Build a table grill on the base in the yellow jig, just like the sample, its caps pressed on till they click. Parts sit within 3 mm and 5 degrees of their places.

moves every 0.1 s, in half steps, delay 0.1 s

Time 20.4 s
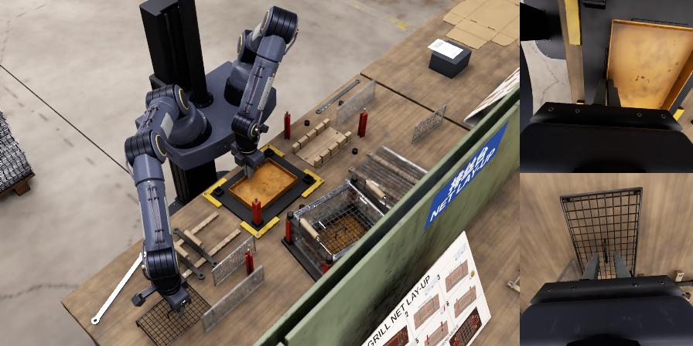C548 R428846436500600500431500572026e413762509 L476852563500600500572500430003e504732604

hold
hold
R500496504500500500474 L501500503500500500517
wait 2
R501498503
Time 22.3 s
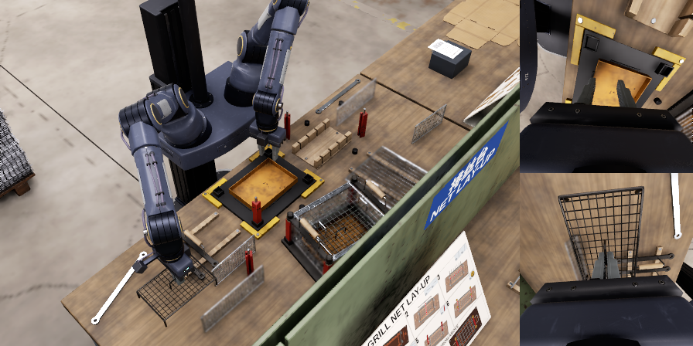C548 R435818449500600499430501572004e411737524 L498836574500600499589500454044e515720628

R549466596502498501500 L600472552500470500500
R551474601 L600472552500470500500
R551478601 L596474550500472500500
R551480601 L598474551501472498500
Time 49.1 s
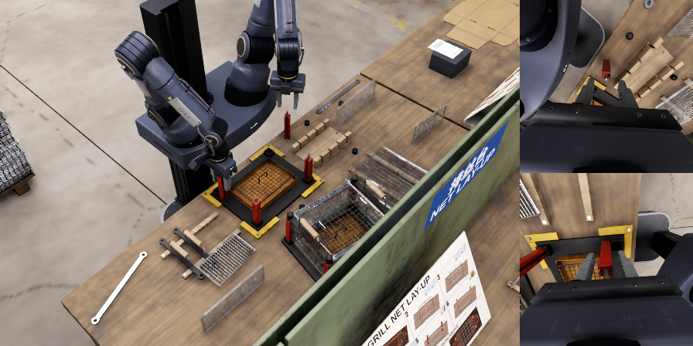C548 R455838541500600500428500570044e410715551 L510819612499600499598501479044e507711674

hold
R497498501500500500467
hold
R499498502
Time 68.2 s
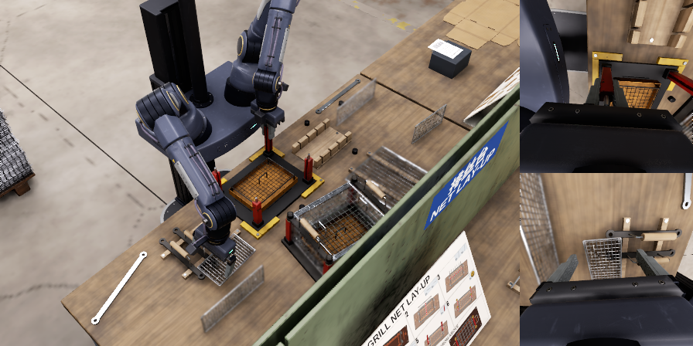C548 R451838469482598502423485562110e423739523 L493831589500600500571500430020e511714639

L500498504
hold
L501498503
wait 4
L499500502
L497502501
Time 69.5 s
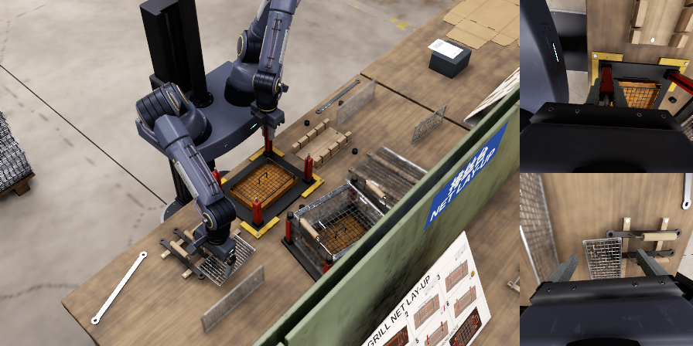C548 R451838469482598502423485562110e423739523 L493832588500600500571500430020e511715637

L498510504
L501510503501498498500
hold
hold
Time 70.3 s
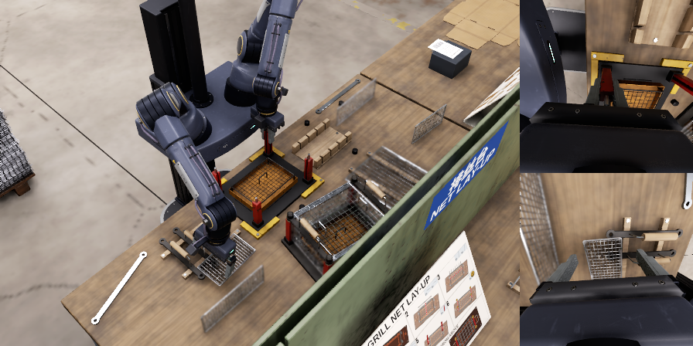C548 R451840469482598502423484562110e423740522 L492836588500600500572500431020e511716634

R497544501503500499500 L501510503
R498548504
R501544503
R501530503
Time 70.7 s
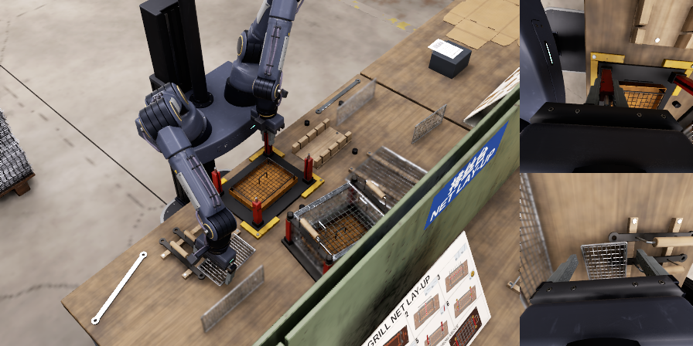C548 R451850469482598504423483562110e425745519 L492837588500600500572500431020e511716633

R499516502
R498506504
hold
hold
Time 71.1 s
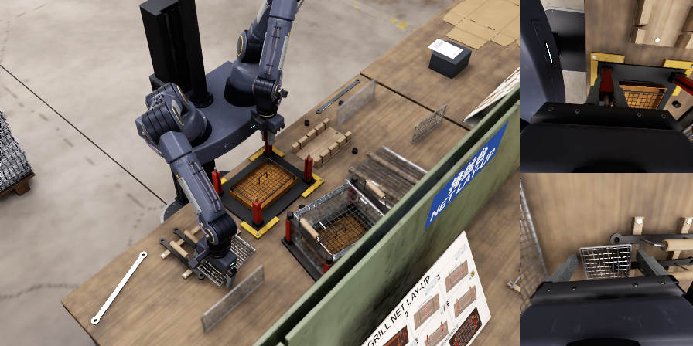C548 R451853469482598504423484562110e425747518 L492837588500600500572500431020e511716633

R501498503500500500460 L503500503500502500516
R501498503500500500460
R501498503500500500460
R499496502
R499496502500500500460
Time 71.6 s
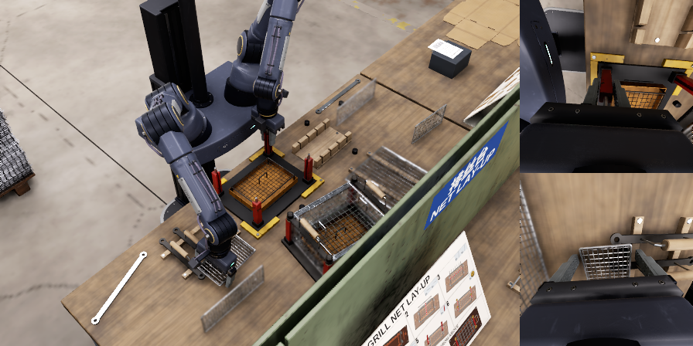C548 R451853469482598504423483562092e425747518 L493837588500600500572500430036e511717633

R499496502500500500490
R499498502500500500490
R501498503500500500490 L498498504
hold
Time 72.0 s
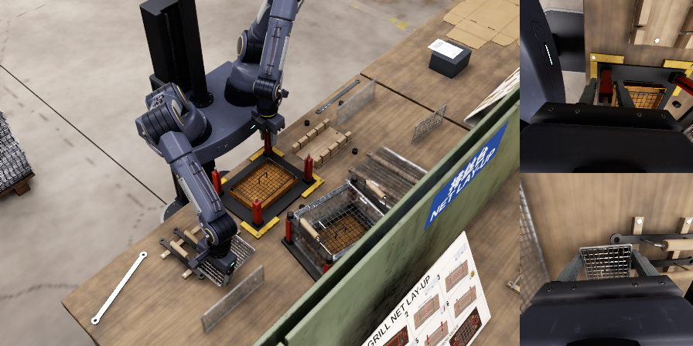C548 R451853469482598504423483562090e425747518 L493837588500600500572500430036e511717633

hold
hold
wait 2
R499486502 L499484502
R498474504500502500500 L499464502
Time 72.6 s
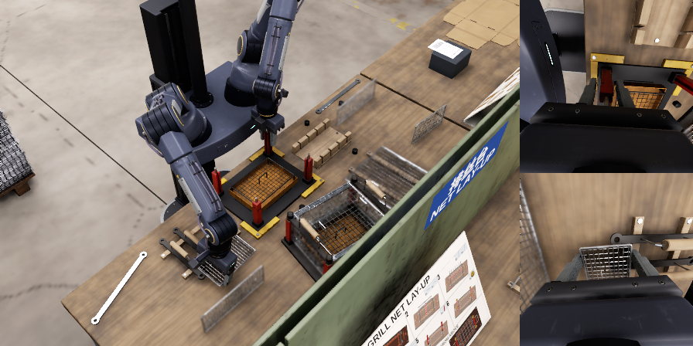C548 R451852469482598504423483562090e425746518 L493836588500600500571500430036e511716634

R500458506500508500500 L501440503500498500500
R499446508502514501500 L500420500500496500494
R496436509506520502500 L502410496500488500500
R495434513507528505500 L500408494500478500500
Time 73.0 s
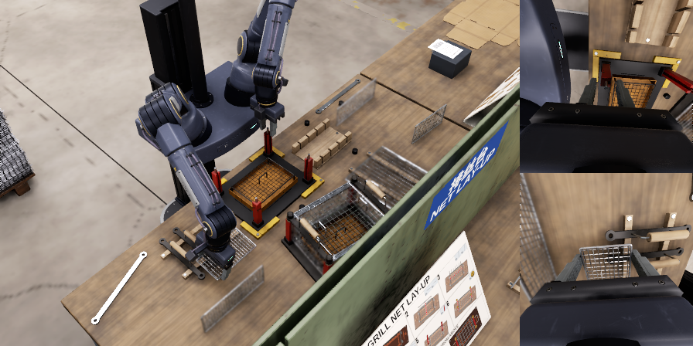C548 R451843470482598506428482567090e424743520 L493823588500600500573500432036e511713643

R496440516507534505500 L501412492500470500500
R497446518509536504500 L503418488500466500500
R498448521511536505500 L503424482500462500500
R499448523511538505500 L503428477500460500500
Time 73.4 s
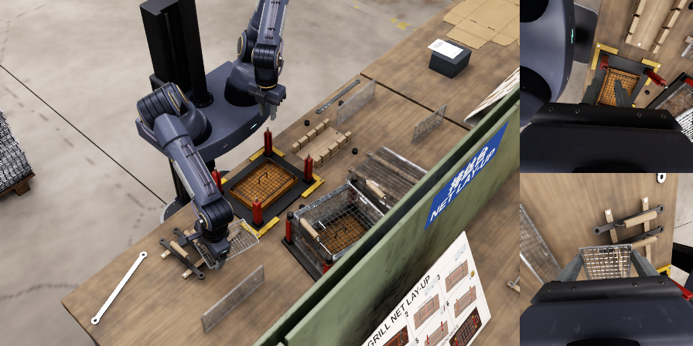C548 R450829474482597518451475583090e423739523 L493802585500600500589500454030e508711655

R501454529512536503500 L504438474500462500500
R503458534513536501500 L507444468500462500500
R506462539514536502500 L505450461500462500500
R509462542516536502500 L506456455500462500500
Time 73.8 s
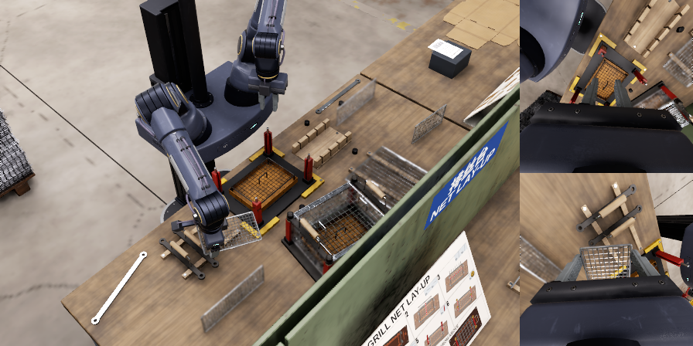C548 R450820480487594532476466591090e422736525 L494789577500600500598500481030e506711652

R511466548517534501500 L505464450500462500500
R512468550517532501500 L507468447500462500500
R513470553520534499500 L508470443500462500500
R514472555520534498500 L507472440500462500500e484508444
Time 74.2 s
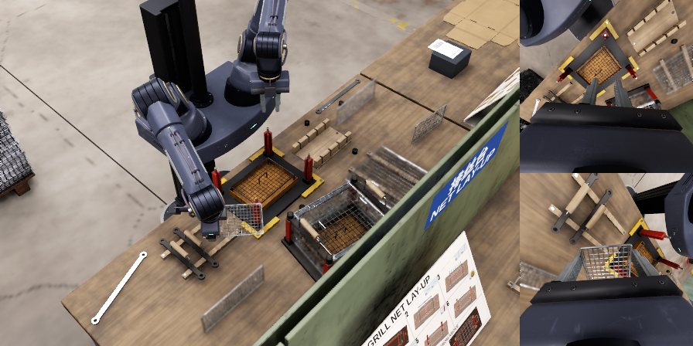C548 R453814491496589546500454589090e420733528 L496782565500600500599500510030e505712642

R515472554519534497500 L507474440498464499500
R517470554519534495500 L508474438498464499500
R520472558520532493500 L509474441500462500500
R520474556520532493500 L508476445500464500500
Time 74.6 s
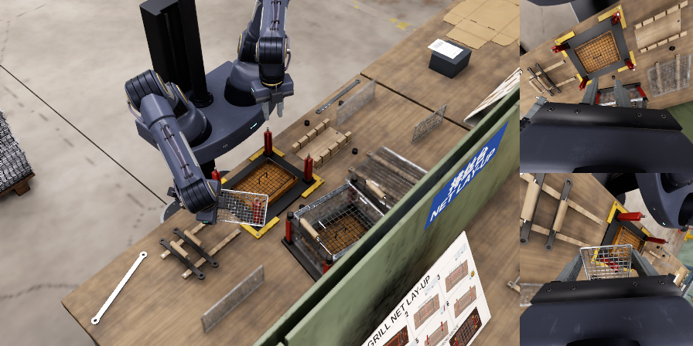C548 R457808502512581557519442579090e415729532 L498776552500600501593500537030e502715630

R522474557521532491500 L506480455498472499500
R523476555522530489500 L502488473497482501500
R527476556522528489500 L503494488
R528478557521528487500 L503496499500496500500
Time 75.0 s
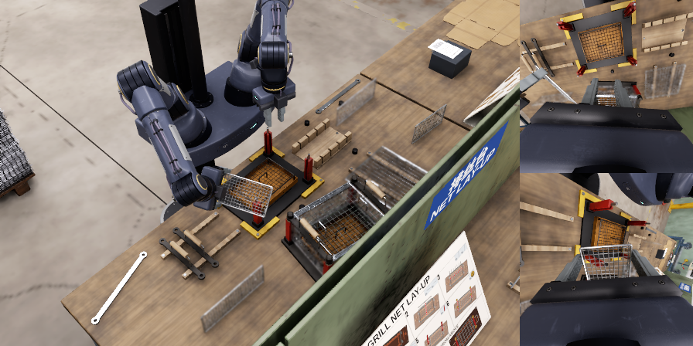C548 R462803514531570565531428562090e410725536 L499774544499600500586501551030e500718623

R528480557521528485500
R528480557522528483500
R531482556523526481500
R531484556523522481500
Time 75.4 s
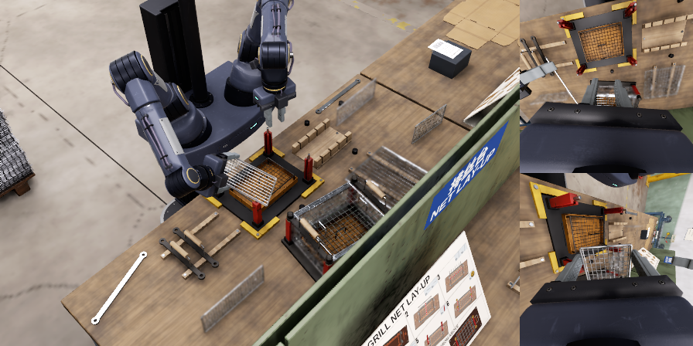C548 R468800525552554566533416543090e406722541 L499773544500600500586500551030e500718623

R533486557524522479500
R536488556522522479500
R536488556523522477500
R534488555521520476500
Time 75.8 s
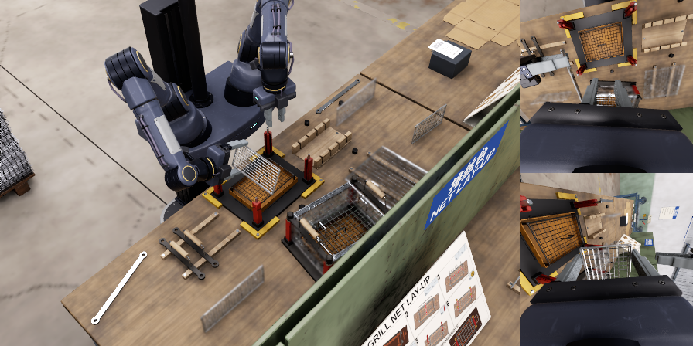C548 R476797537570532564524405522090e403721543 L499773544500600500586500551030e500718623

R534488555519520475500
R536488556519520475500
R531490550516518476500
R527490544514516477500
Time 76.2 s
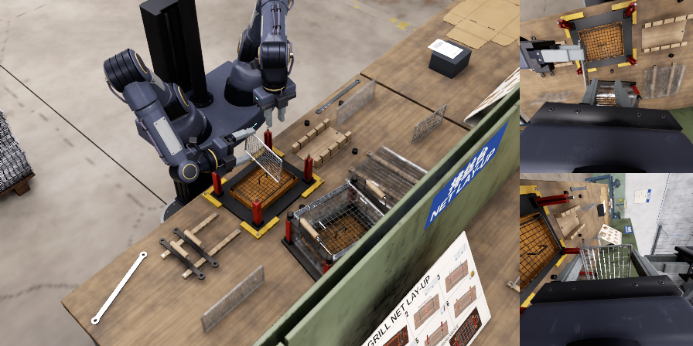C548 R483795548582510556508400506090e403722541 L499773544500600500586500551030e500718623

R518494531511512485500
R511496522506508492500
R504496512
R501496507501500498500
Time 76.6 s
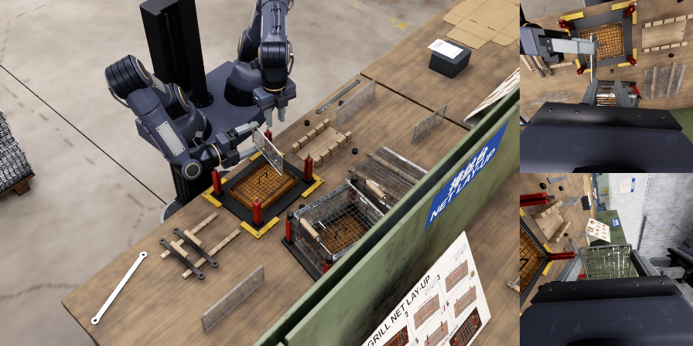C548 R486794553586501550501400500090e404724538 L499774544500600500586500551030e500718622

R501498503
hold
R499498502498500499500
hold
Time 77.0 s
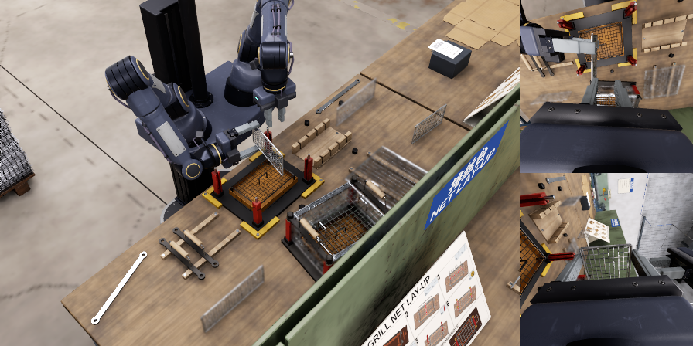C548 R486794553586500551500400500090e404724538 L499774544500600500586500551030e500718623

L498500504
L494504500
L487510495
L479522489
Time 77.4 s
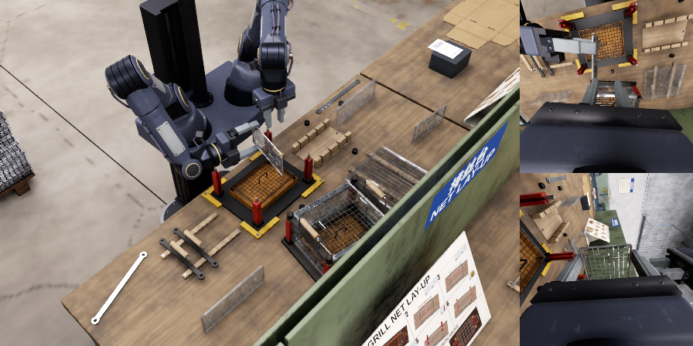C548 R486794553586500551500400500090e404724538 L497775543500600500586500551030e500718622

L473534487
L475542488498500499500
L482548492
L490546498
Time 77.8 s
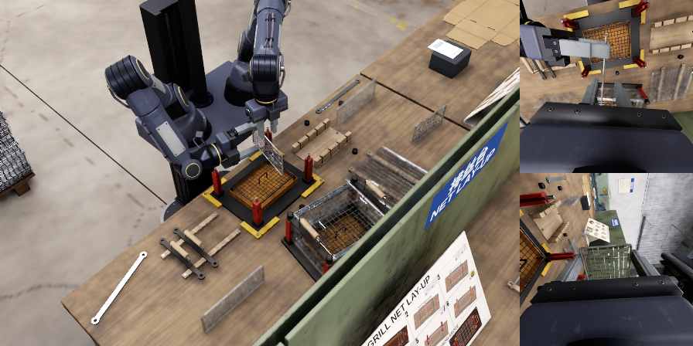C548 R486794553586500551500400500090e404724538 L492784540500600500586500551030e498719618

L496544500
L499532502
L500520504
L500508504
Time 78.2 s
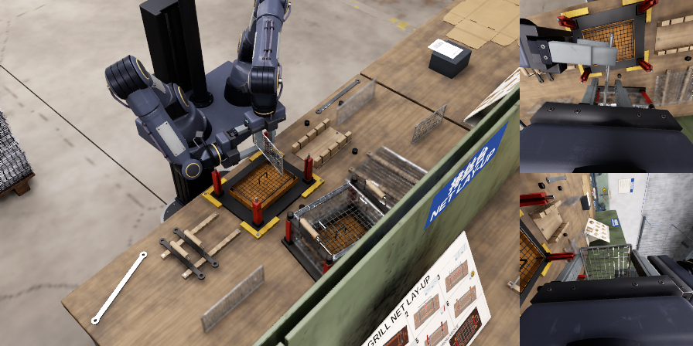C548 R486794553586500551500400500090e404724538 L492791540500600500586500551030e498720617

hold
hold
L501498503500500500470
hold
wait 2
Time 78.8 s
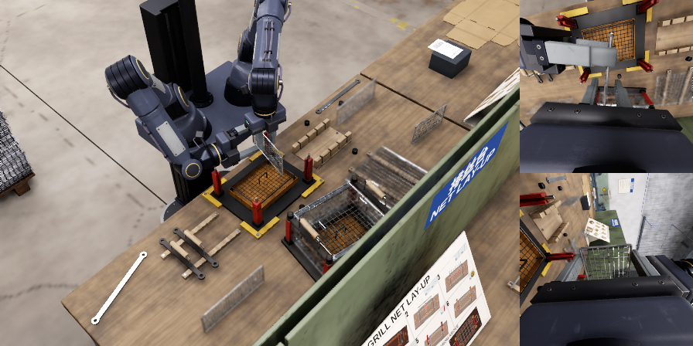C548 R486794553586500551500400500090e404724538 L492792540500600500586500551024e498720617

hold
hold
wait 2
R498498504500500500520
hold
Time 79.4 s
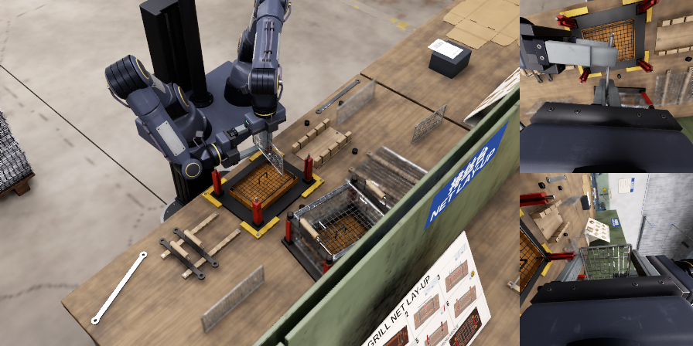C548 R486794553586501550500400501090e404724538 L492792540500600500586500552004e498720617

hold
hold
R501500503
hold
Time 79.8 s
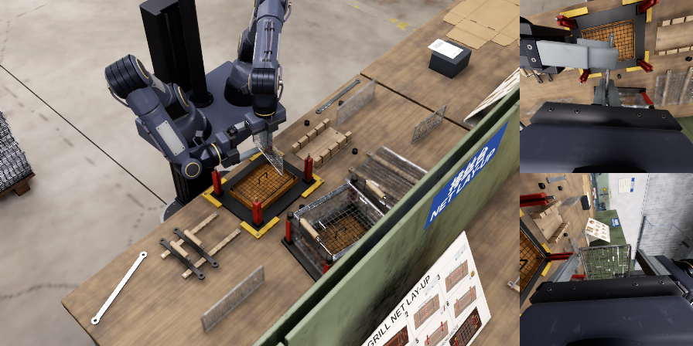C548 R486794553586501550500400500110e404724538 L492792540500600500586500551004e498720617

R496498500
R486498497
R475498488
R462500478
